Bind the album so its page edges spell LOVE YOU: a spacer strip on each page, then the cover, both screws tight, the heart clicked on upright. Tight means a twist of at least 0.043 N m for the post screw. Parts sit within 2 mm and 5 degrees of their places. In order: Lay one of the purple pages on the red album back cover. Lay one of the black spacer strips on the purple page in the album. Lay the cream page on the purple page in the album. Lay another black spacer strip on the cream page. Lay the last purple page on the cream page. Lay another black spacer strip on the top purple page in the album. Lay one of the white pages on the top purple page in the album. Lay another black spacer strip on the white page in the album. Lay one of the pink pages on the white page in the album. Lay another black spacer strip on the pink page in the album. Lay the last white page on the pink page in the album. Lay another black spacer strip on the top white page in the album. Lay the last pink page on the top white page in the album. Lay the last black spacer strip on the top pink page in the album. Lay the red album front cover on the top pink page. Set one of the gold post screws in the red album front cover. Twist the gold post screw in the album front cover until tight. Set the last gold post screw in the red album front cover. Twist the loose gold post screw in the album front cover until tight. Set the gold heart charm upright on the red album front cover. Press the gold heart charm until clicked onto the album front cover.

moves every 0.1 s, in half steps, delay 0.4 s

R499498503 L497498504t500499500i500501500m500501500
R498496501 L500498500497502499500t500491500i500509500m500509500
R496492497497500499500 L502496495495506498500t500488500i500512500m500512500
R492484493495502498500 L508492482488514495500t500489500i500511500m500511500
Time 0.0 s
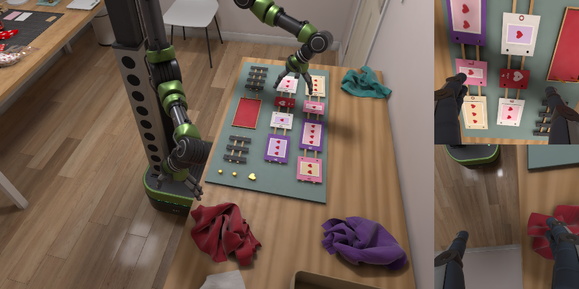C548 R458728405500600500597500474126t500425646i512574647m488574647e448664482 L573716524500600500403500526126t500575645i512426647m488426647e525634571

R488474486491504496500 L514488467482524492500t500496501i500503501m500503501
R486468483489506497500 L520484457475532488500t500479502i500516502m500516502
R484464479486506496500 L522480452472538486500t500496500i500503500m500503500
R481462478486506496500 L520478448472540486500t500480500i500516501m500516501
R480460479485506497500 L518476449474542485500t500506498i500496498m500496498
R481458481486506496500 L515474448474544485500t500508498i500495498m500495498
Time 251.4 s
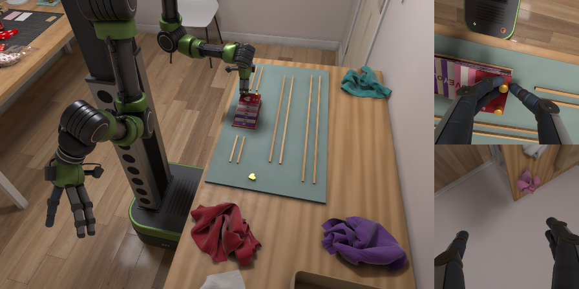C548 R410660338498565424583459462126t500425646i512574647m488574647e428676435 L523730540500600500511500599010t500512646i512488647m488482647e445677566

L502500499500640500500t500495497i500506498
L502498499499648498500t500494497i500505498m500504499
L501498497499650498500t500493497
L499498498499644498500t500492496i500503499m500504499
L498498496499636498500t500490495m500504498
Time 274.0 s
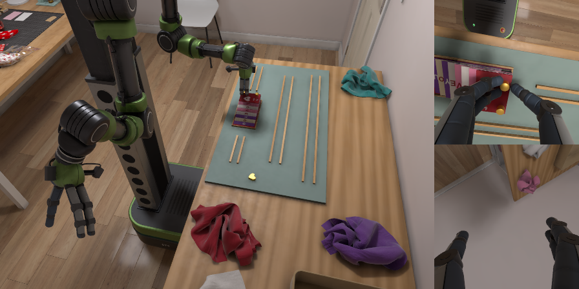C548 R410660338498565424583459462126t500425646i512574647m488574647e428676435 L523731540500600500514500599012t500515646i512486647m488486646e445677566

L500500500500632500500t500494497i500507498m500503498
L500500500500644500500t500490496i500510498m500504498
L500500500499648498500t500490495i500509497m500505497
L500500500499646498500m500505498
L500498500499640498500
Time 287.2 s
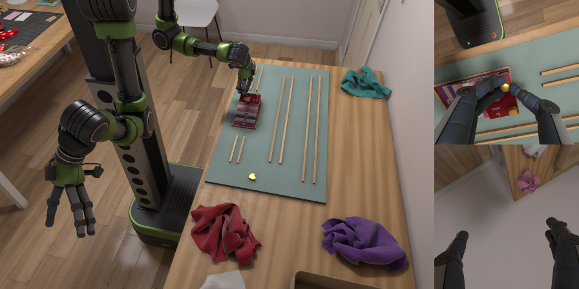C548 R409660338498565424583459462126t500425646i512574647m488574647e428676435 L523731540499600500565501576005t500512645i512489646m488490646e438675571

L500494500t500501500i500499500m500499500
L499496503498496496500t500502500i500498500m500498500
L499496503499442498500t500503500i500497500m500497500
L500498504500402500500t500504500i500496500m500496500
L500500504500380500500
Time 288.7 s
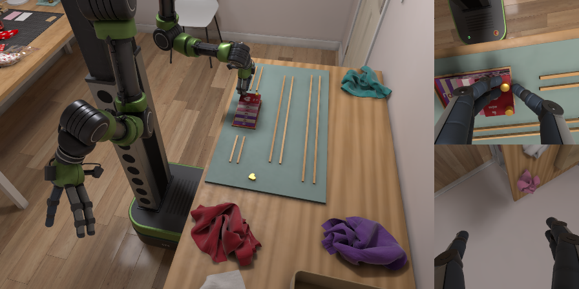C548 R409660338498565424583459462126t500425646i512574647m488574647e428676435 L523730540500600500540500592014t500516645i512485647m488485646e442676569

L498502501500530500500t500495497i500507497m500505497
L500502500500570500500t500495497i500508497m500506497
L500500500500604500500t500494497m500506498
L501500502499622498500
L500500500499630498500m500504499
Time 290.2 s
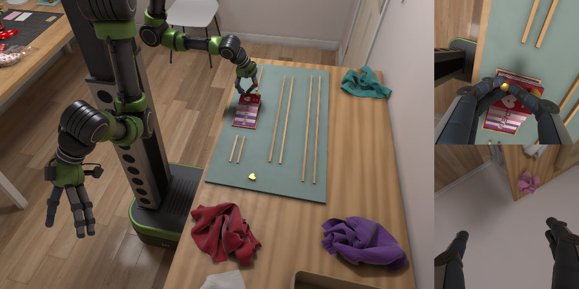C548 R409660338498565424583459462126t500425646i512574647m488574647e428676435 L524731539500600501600500490004t500511644i512488647m488493645e426672572

L499496503t500498500i500502499
Lt500501500i500499500m500499500
L497496504501494502500t500502500i500498500m500498500
L498498505501464502500t500504500i500498500m500496500
L498498505501428502500t500505500i500496499m500494500
L498500505500398500500t500506500i500495499m500490500
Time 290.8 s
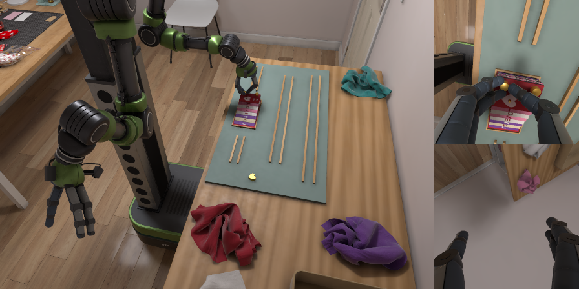C548 R409660338498565424583459462126t500425646i512574647m488574647e428676435 L524731539500600500599500486004t500511644i512487647m488493646e425672572

L500500504499390498500t500504501m500489501
L502498504501416497500t500503501i500498500m500493501
Lm500498501
hold
L498500501500494500500
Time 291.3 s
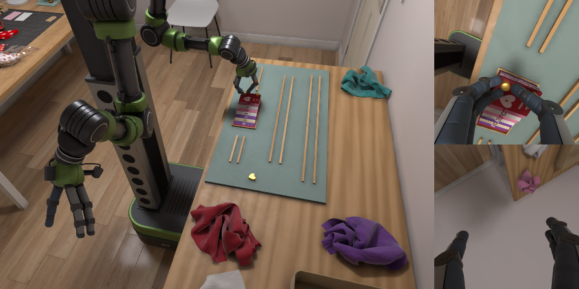C548 R409660338498565424583459462126t500425646i512574647m488574647e428676435 L523731539499600500599501515015t500517645i512482647m488487646e428673573

hold
hold
hold
Lt500498499i500502499m500502499
L500498500t500494498i500505499m500505499
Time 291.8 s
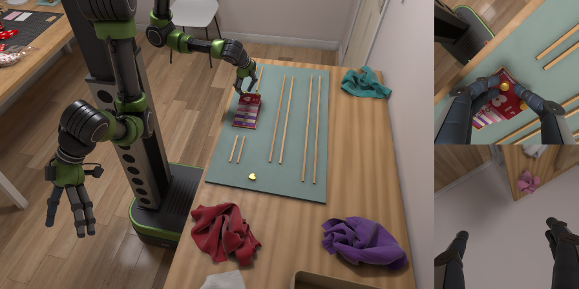C548 R410660338498565424583459462126t500425646i512574647m488574647e428676436 L523730540500600501587500549022t500519646i512480647m488481647e433674573

L500500500t500495500i500505500m500505500
L500502500
L498506501t500498501i500504500m500504500
L499508503t500496500i500505500m500505500
L499508503t500495500i500505500m500505500
Lt500501500i500499500m500504500
L498504501500510500500t500496498i500503498m500503498
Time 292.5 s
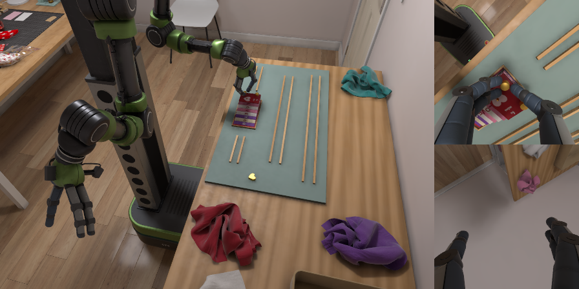C548 R409660338498565424583459462126t500425646i512574647m488574647e428676435 L523730539500600500587500550012t500515645i512485646m488485646e433674573

L498506501500528500500t500488494i500510496m500508496
L501504502500544500500t500480490i500515494m500513494
L501502502500554500500t500480490i500516493m500513494
L498502501500558500500t500482491m500512495
L498502501500560500500
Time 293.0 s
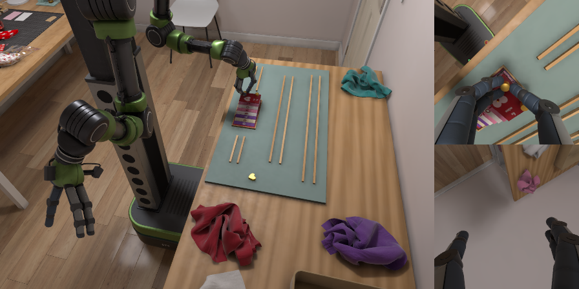C548 R409660338498565424583459462126t500425646i512574647m488574647e428676436 L523731539500600500587500549008t500513645i512487646m488489646e433674573

L498502501500560500500i500515494m500511495
L498502501500562500500t500482491m500510496
L498502501499552498500
hold
Li500517493m500507497
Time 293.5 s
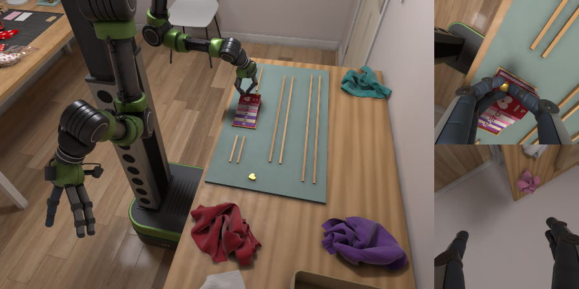C548 R409660338498565424583459462126t500425646i512574647m488574647e428676435 L524731539500600501599500517002t500510644i512488646m488493644e429673573

hold
hold
hold
L497500504t500487494i500513495m500505498
L497498504t500495498i500505498m500502499
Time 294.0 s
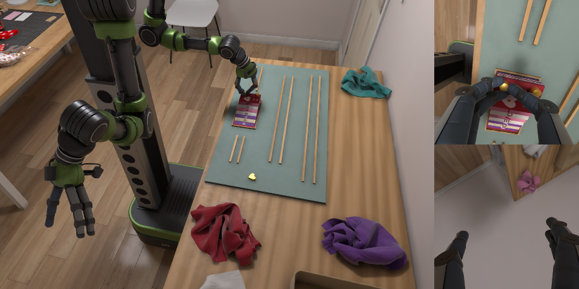C548 R409660338498565424583459462126t500425646i512574647m488574647e428676435 L524731539500600500599500487001t500510644i512487646m488496644e426672572

L497496504t500501500i500499500m500499500
L497494504500498500500t500502500i500498500m500498500
L499492503500494500500t500503500i500497500m500497500
L500490504500490500500t500503500i500496500m500495500
L500482504t500509500i500493500m500486501
L500472504t500508501i500495500m500484502
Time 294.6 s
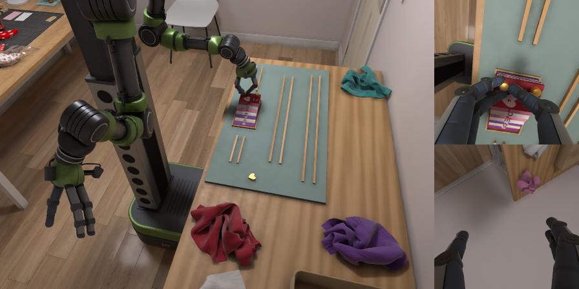C548 R409660338498565424583459462126t500425646i512574647m488574647e428676435 L524731539500600500599500486004t500511644i512486646m488495644e425672572

L499460503m500489502
L498456501m500496501
L498466501
hold
hold
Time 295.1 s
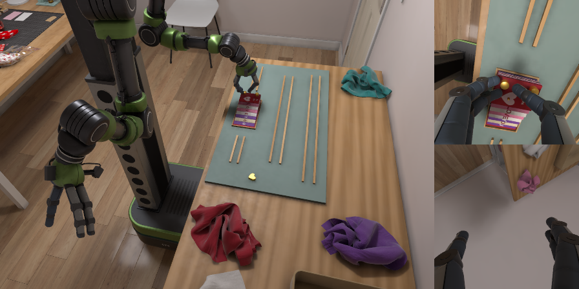C548 R409660338498565424583459462126t500425646i512574647m488574647e428676435 L524729539500600500600500491021t500519645i512480646m488483645e426672572

hold
hold
L501498502
R499504503
R499514503e500514500 Le504516498
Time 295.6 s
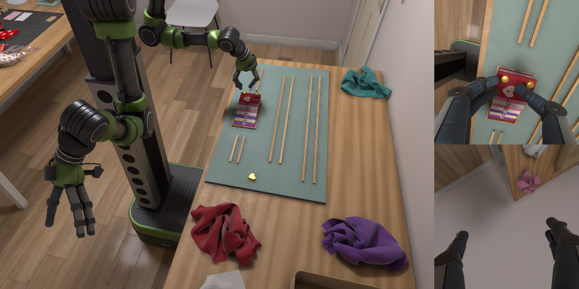C548 R409660338498565424583459462126t500425646i512574647m488574647e428676435 L523723539500600500600500491025t500521645i512479646m488479646e426672572

R499524503e500526500 L498498501e504528498
R499534503e500538496 Le505542497
R498538501e500544496 Le505546497
R498544501e499546498 Le507548496
R498542501e500544500 Le509548495
R499536503e500538500 L499500503e509542495
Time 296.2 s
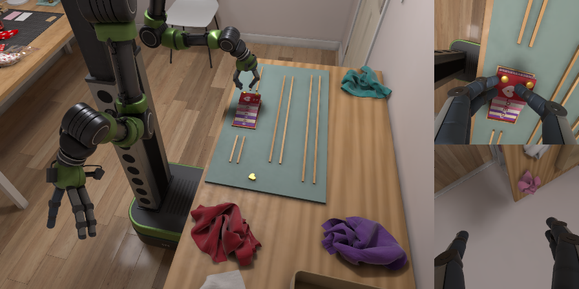C548 R409662338498565424583459462126t500425646i512574647m488574647e428677436 L524723539500600500600500491025t500521645i512479646m488479646e426674572

R499526503e500528500 L499502503e507532496
R501516502
hold
hold
R499500503
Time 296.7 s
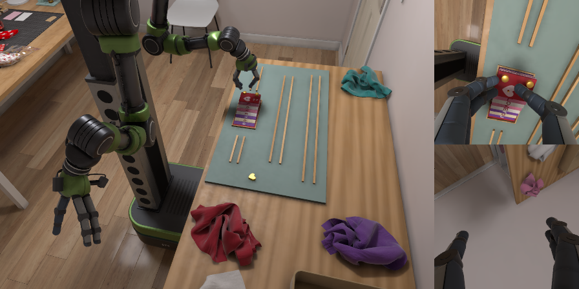C548 R409671338498565424583459462126t500425646i512574647m488574647e428686436 L523722539500600500600500491025t500522645i512479646m488479646e427683572

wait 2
L499488485498498501500t500505500i500496500m500495500
L499480464498496501500
L501476428500494500500
L500482396500492500500
L500490374500492500500
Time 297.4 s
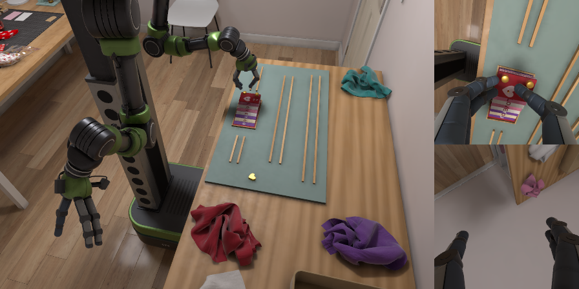C548 R410672338498565424583459462126t500425646i512574647m488574647e428688436 L523723539500600500600500491025t500522645i512479646m488479646e427685572

L499496363500492500500
L498498357498492501500
L498498354498490501500
L498498354498490501500
L498498357498490501500
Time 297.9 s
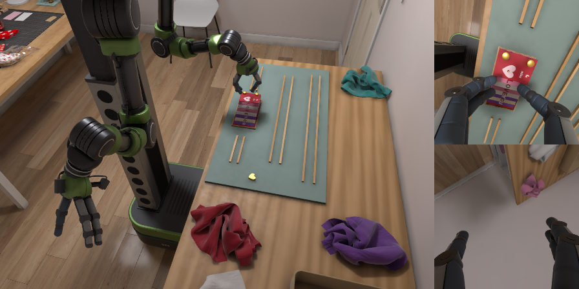C548 R409672338498565424583459462126t500425646i512574647m488574647e428688436 L524719525500600500600500495035t500526645i512475647m488474646e438687573

L498498357498490501500
L498498357498490501500
L498498357500490500500
L498496357500490500500
L498496357498490501500
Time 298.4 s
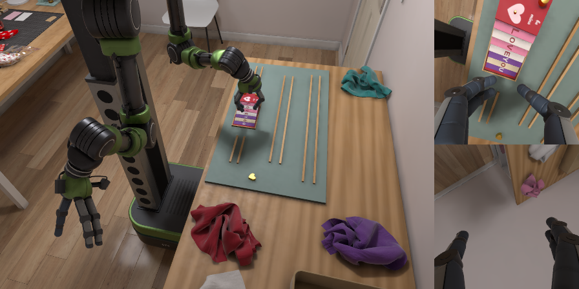C548 R410672338498565424583459462126t500425646i512574647m488574647e428688436 L524719496500600500600500501035t500526645i512475647m488474646e456690560

L498496357498488501500
L498500359497490499500
L498504359499490498500
L499514363497490499500
L498528370498490501500
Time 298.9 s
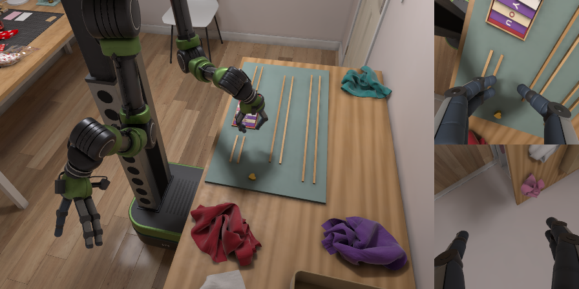C548 R410672338498565424583459462126t500425646i512574647m488574647e428688436 L524719466500600501600500508035t500526645i512475647m488474646e467686538

L498546397498492501500
L497558425498492501500
L497560456
L498550479497494499500
L498532492
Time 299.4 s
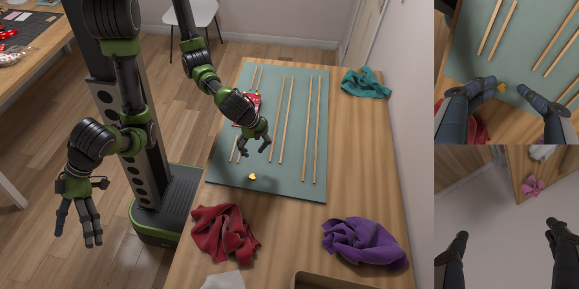C548 R410672338498565424583459462126t500425646i512574647m488574647e428688436 L524721438500600500599500516035t500526645i512475647m488474646e474676515

hold
hold
hold
hold
hold
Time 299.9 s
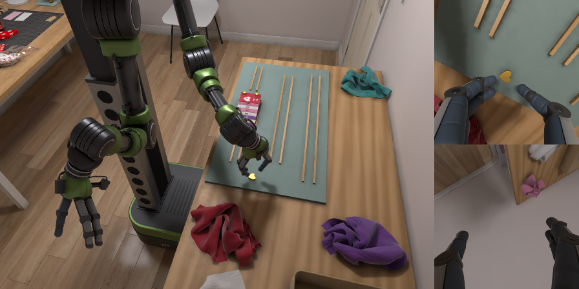C548 R410672338498565424583459462126t500425646i512574647m488574647e428688436 L524732427499600500598501520035t500526645i512475647m488474646e476669505

hold
L498498505
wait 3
L497510504502500499500
L497522506502502499500
L497532506502504499500
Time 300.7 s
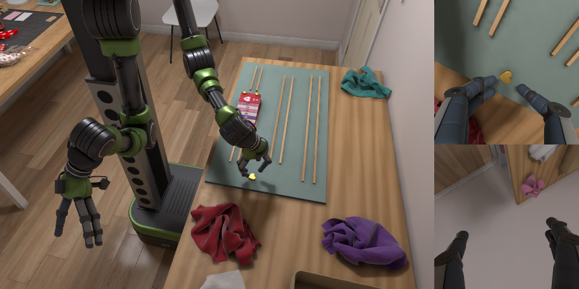C548 R410672338498565424583459462126t500425646i512574647m488574647e428688436 L523733427499600500598501520035t500526645i512475647m488474646e476669505

L497536508
L498534505
L498530505
L499522503
L499514503
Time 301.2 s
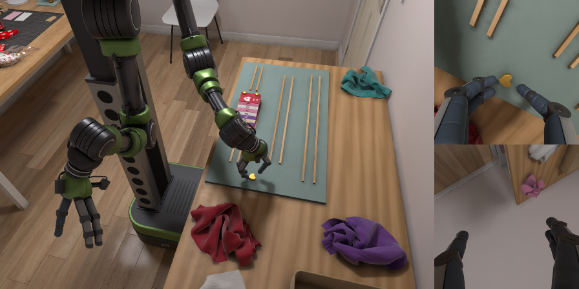C548 R410672338498565424583459462126t500425646i512574647m488574647e428688436 L523736428500600501598500519035t500526645i512475647m488474646e476669505

L499508503
hold
hold
Lt500497500i500504500m500503500
Lt500489500i500511500m500511500
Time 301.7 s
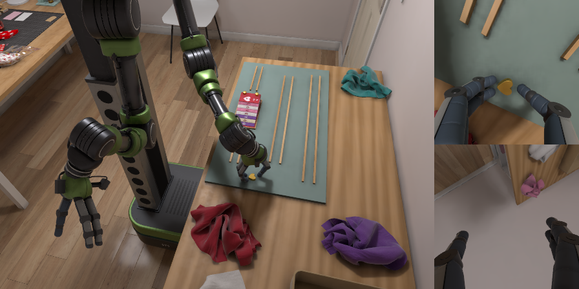C548 R410672338498565424583459462126t500425646i512574647m488574647e428688436 L523742428500600501598500518035t500526645i512475646m488474646e476668504

hold
Lt500489500i500512500m500511500
Lt500498500i500502500m500501500
Lt500495498i500503499m500503499
Lt500492497i500505498m500505498
Lt500492497i500505498
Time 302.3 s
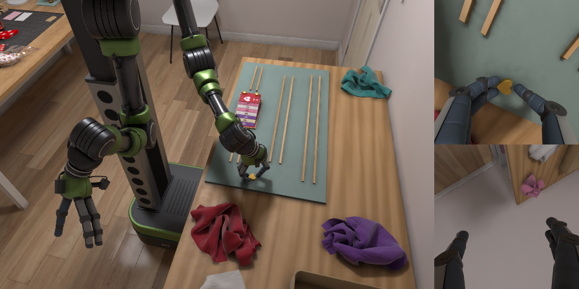C548 R410672338498565424583459462126t500425646i512574647m488574647e428688436 L523741428500600501598500518020t500519645i512482647m488482646e476668504

Li500506498m500506498
hold
Lt500493498
hold
hold
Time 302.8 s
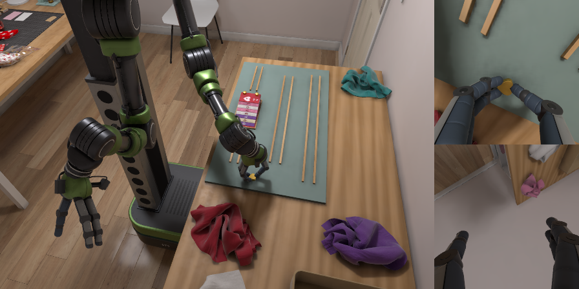C548 R410672338498565424583459462126t500425646i512574647m488574647e428688436 L523742428500600500598500518013t500515645i512486646m488485646e476668504

L497480504500504500500
L497456506500508500500
L498420517500510500500
L500396534500512500500
L499400568500512500500
L499418602500514500500
L499450632500514500500
L500472647500514500500
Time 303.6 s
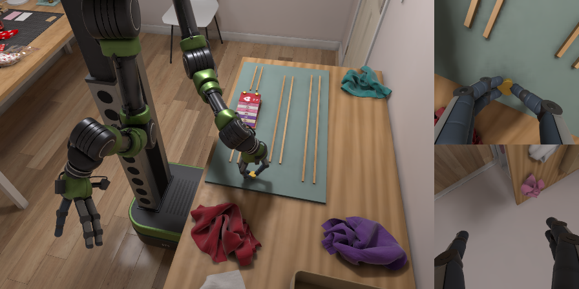C548 R410672338498565424583459462126t500425646i512574647m488574647e428688436 L523736429500600500599500515013t500515645i512486646m488485646e476670506

L499490654500516500500
L500496656502516499500
L498498657502516499500
L497498655502516499500
L499500654500516500500
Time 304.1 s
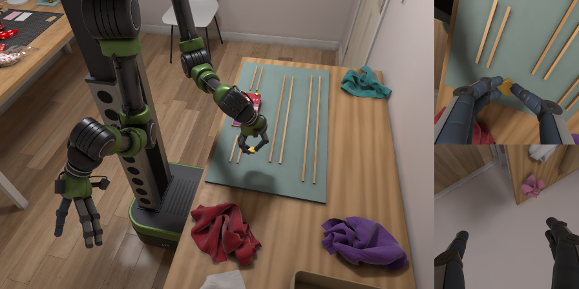C548 R410672338498565424583459462126t500425646i512574647m488574647e428688436 L523722447500600500600500506013t500515645i512486646m488485646e471681524

L499500654500516500500
L499500654501516502500
L499498654502516499500
L498500652502516499500
L498502648502514499500
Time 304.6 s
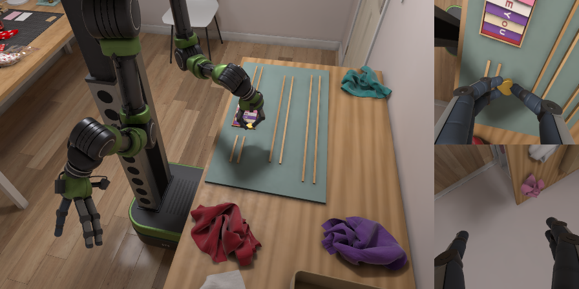C548 R410672338498565424583459462126t500425646i512574647m488574647e428688436 L524721478500600500600500495013t500515645i512486646m488485646e462689550

L498510634500514500500
L498520614500512500500
L499530580500512500500
L499534550502510499500
L500526525
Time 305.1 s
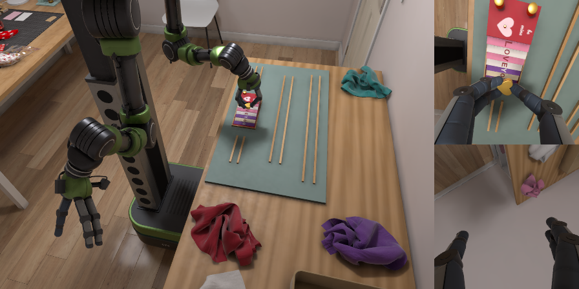C548 R410672338498565424583459462126t500425646i512574647m488574647e428688436 L524721508500600500599500484013t500515645i512486646m488485646e447689569

hold
hold
hold
hold
hold
